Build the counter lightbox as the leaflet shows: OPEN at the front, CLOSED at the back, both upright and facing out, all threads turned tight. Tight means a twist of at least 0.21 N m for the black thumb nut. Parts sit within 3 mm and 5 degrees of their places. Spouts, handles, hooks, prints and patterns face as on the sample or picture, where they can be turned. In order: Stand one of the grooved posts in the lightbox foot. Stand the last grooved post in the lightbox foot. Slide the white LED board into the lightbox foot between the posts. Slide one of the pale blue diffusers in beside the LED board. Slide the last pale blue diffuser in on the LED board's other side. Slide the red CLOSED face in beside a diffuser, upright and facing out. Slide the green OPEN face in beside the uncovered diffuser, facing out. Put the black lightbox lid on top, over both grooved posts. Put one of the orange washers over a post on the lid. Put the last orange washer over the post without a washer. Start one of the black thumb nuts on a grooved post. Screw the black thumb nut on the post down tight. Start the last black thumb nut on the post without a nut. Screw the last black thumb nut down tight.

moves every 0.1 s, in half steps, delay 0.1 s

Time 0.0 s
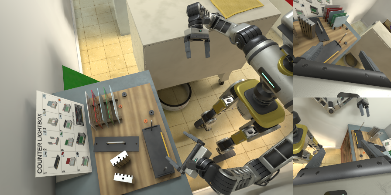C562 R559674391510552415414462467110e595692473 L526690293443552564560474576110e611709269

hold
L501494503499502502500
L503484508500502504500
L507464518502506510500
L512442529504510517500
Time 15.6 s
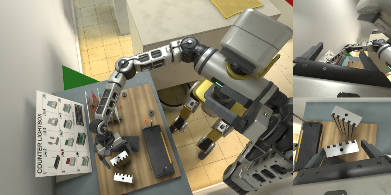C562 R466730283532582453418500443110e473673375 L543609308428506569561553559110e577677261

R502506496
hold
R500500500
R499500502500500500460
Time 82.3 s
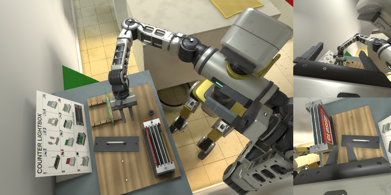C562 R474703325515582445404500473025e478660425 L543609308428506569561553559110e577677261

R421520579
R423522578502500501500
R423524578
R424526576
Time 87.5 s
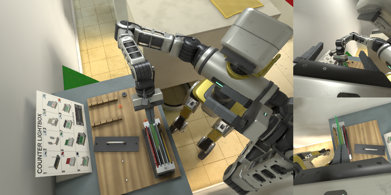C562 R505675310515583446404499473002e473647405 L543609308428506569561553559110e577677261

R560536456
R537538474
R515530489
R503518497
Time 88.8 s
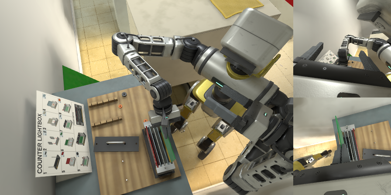C562 R518686300514585449404500473002e472647388 L543609308428506569561553559110e577677261

R500506494498500499500
R499510502496500498500
R499512508494500498500
R499514508494500498500
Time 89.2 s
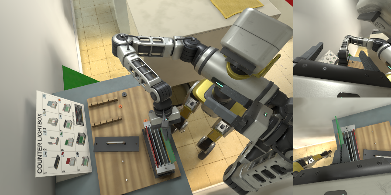C562 R518688299515584448404500473002e471649389 L543609308428506569561553559110e577677261

hold
R499504502
hold
hold
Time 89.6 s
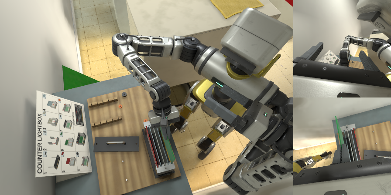C562 R518690300515583446404500473002e471650390 L543609308428506569561553559110e577677261

R500508500e499498502
R500522500e499502502
R500542500
R500562500
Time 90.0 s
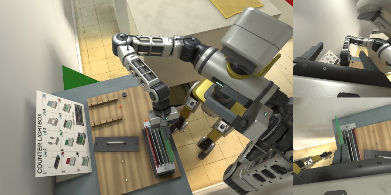C562 R518693300515583446404500473002e471650391 L543609308428506569561553559110e577677261

R499582502
R499592502
R500586500
R500570500e500528496
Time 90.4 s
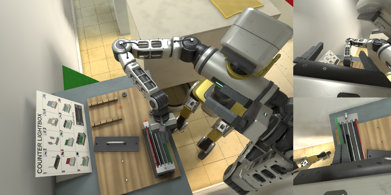C562 R518711300516583446404500473002e470658390 L543609308428506569561553559110e577677261

R500546500
R500522500
hold
R499502502
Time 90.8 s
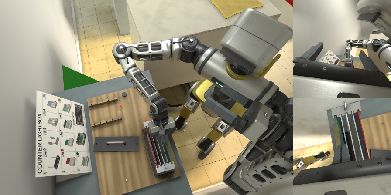C562 R518719300515583446404500473002e470663389 L543609308428506569561553559110e577677261

hold
hold
R500500500500500500510
R500500500500500500506
hold
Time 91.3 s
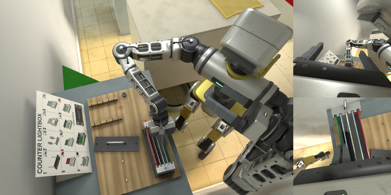C562 R518719300516583446404500473011e470663389 L543609308428506569561553559110e577677261

hold
hold
hold
hold
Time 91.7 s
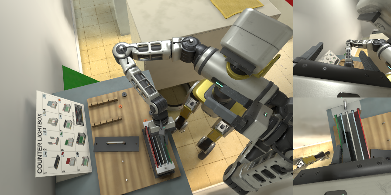C562 R518719300515583446404500473005e470663389 L543609308428506569561553559110e577677261

R500486500
R500470500
R501442498
R500422500500502500534
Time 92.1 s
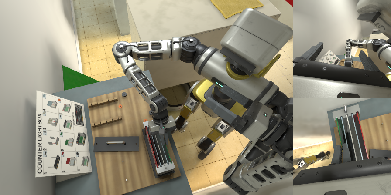C562 R518715300515583446404500473005e470661390 L543609308428506569561553559110e577677261

R492418499501510503500
R483430499501520507500
R468450498501530509500
R455472498502536510500e502472494
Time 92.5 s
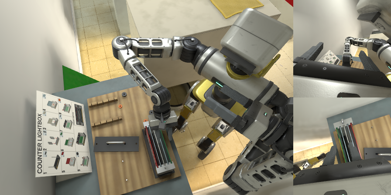C562 R514698300505584445401496486039e471652390 L543609308428506569561553559110e577677261

R446492499503536508500e504476495
R444506498503536508500e503486493
R444514500505536509500e501500487
R445518501505538509500e501502481
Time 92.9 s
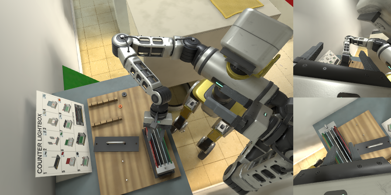C562 R504698300488585448401491509039e471649389 L543609308428506569561553559110e577677261

R449524502505538509500
R449526502507536509500
R452528501507536509500
R453530504508536508500
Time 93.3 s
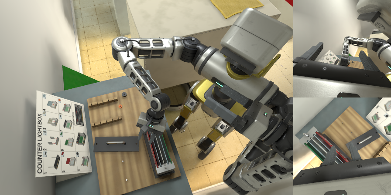C562 R493703300469585458408484535039e471650385 L543609308428506569561553559110e577677261

R455530505508536508500
R455530505508536508500
R455530503508538506500
R457530504509538504500
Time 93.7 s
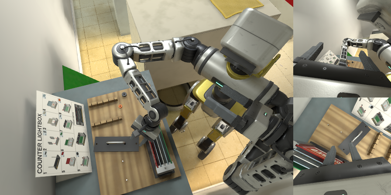C562 R483709301455585473421477557039e472652379 L543609308428506569561553559110e577677261

R458532506509536504500
R458534506509536504500e507510468
R459532504509536504500e510508465
R463532506509536504500
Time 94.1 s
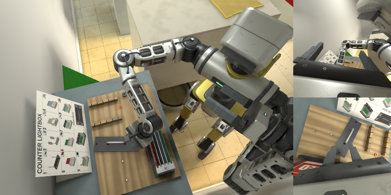C562 R474716302448585492440470575039e473655372 L543608308428506569561553559110e577677261

R463534506510536502500
R463532506508536501500
R465536505508536501500
R467536506509536499500
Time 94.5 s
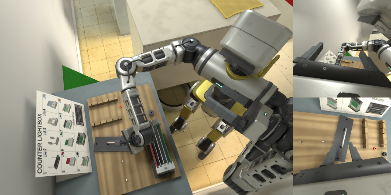C562 R466723303448584512463464586039e476658364 L543609308428506569561553559110e577677261

R467536506509536499500
R469536506509536499500
R472536504509534499500
R479534504509530499500
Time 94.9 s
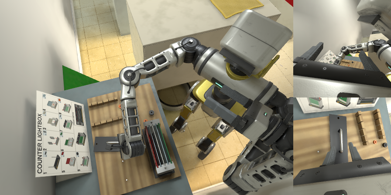C562 R459732304455583534489457590039e481666355 L543609308428506569561553559110e577677261

R488526503507522499500
R495518502503514499500
hold
R500502500500502500500
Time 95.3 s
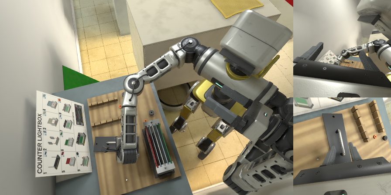C562 R457736305460582541499455589039e483669351 L543609308428506569561553559110e577677261

hold
hold
R497506503
R493512506
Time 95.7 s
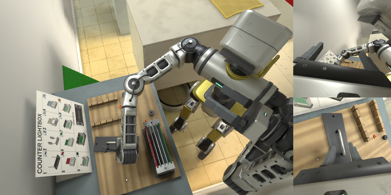C562 R457737305460582542499454589039e484670351 L543609308428506569561553559110e577677261

R489522511
R486530513
R485534515
R485532515
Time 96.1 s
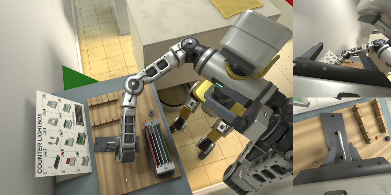C562 R454741307460582542499454589039e483672352 L543609308428506569561553559110e577677261

R489522511
R493512506
hold
R499502502
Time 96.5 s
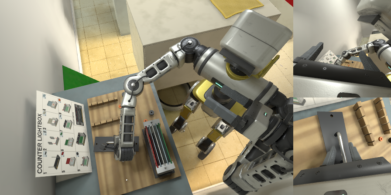C562 R452746309460582542499454589039e483674353 L543609308428506569561553559110e577677261

R500500500500500500460
hold
hold
hold
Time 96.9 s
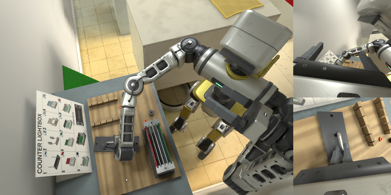C562 R452746309460582542499454589010e483674353 L543609308428506569561553559110e577677261

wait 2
R500486500
R500470500500498500500
R500446500500490500500
R502428496500482500500
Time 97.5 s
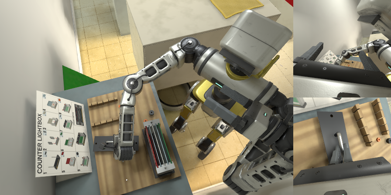C562 R452742309460582541498454589010e482673354 L543609308428506569561553559110e577677261

R502422496500474500500
R504424495498466499500
R506426496500462500500
R509426495500462500500
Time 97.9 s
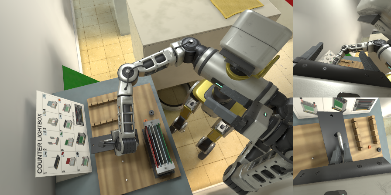C562 R453726308452582531479455587010e478663360 L543609308428506569561553559110e577677261

R512428492501462498500
R515430491501462498500
R520430493500462500500
R525432493500462500500
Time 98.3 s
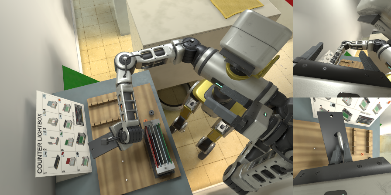C562 R456711307446583516455455577010e475654367 L543609308428506569561553559110e577677261

R530434491500460500500
R535436489498460499500
R543440490499462497500
R550446491501462498500
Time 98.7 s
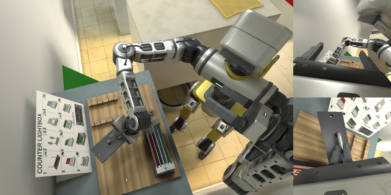C562 R462697305444583499434456561010e474647374 L543609308428506569561553559110e577677261

R555454488500462500500e505470515
R562460487500462500500
R566468489501462498500
R570476488501462498500
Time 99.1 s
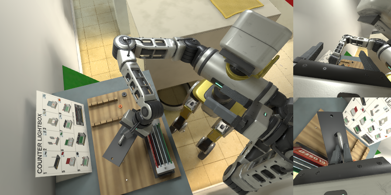C562 R475687303447583484419456539010e475641377 L543609308428506569561553559110e577677261

R572484489500462500500
R575492488500460500500
R575502486501460498500
R575512488501462498500
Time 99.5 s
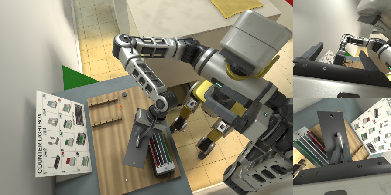C562 R490685300454583469411456514010e475639377 L543609308428506569561553559110e577677261

R572524489501462498500
R565534491500462500500
R551544493500464500500
R537548494501466498500e493522501
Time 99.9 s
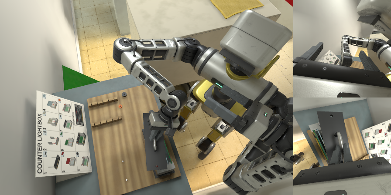C562 R506692298466584457411457486010e475642374 L543609308428506569561553559110e577677261

R519540497501476498500
R507526499500486500500
R502512501500492500500
R502502501
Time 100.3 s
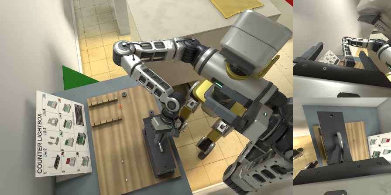C562 R509698297472584453413457475010e474645375 L543609308428506569561553559110e577677261

hold
hold
R500504500
R498512499
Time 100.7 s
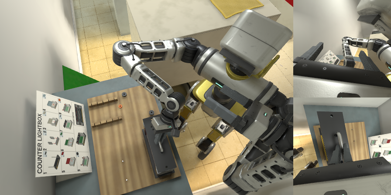C562 R509698297473584453413458474010e474646375 L543609308428506569561553559110e577677261

R500516500
R500518500
R500518500
R498516499
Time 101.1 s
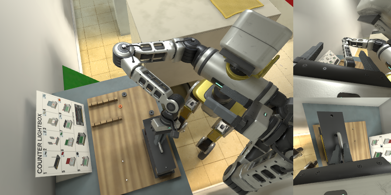C562 R508702297473584453413458474010e474648375 L543609308428506569561553559110e577677261

R500516500
R500516500
R501516503497500503500
R501512503493500506500
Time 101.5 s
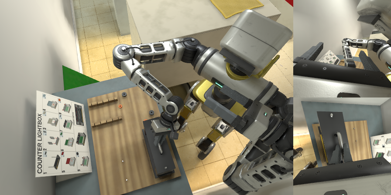C562 R508706297473584453413457474010e473650374 L543609308428506569561553559110e577677261

R501506503
hold
hold
R500500500500500500534
hold
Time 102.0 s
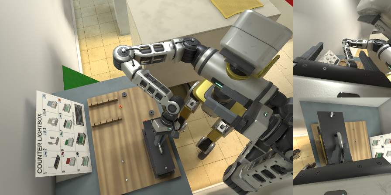C562 R509707297471582451414454475010e473651374 L543609308428506569561553559110e577677261

hold
hold
hold
hold
R500488500
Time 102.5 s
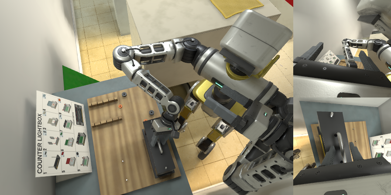C562 R509707297471582451415454475044e473651374 L543609308428506569561553559110e577677261

R500470500
R500446500e502468510
R497432503e504458517
R477434508499500497500
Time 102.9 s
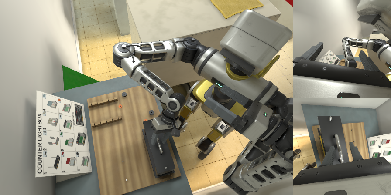C562 R508699297471582451414454475044e474648375 L543609308428506569561553559110e577677261

R455448520500500496500
R432468538500498489500
R419486553500498485500
R423506569498500484500
